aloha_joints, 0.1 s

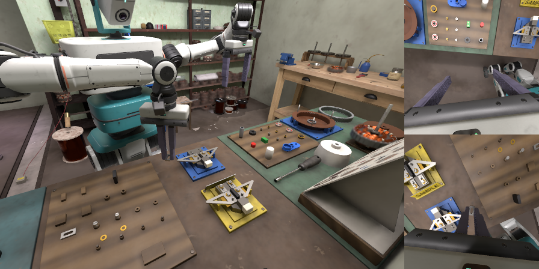R joints 101 19 -96 99 -80 87 -53, 418 -36 80, 0 -1 -100, -74 -67 1, 15. L joints 146 82 -113 116 -69 115 -143, 315 401 219, 0 0 -100, 0 -100 0, 128. Torso joints 334. Base. Camera 832 -282 444, -62 59 -52, 68 74 2
[2.540, 1.439, -1.975, 2.023, -1.200, 2.014, -2.499, 1.00, 1.765, 0.336, -1.668, 1.736, -1.397, 1.518, -0.918, 0.12, 0.334, 0.000, 0.000, 0.000]

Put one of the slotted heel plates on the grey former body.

[2.540, 1.440, -1.975, 2.022, -1.199, 2.014, -2.500, 1.00, 1.738, 0.172, -1.643, 1.639, -1.409, 1.514, -1.078, 0.00, 0.334, 0.000, 0.000, 0.000]
